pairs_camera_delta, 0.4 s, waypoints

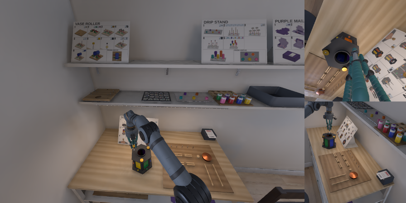R -155 368 848, 0 89 47, -97 -11 20, 24. Base. Camera 915, 0 -89 -47

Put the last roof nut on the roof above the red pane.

position x=+0 y=+20 z=+11 grip=-10
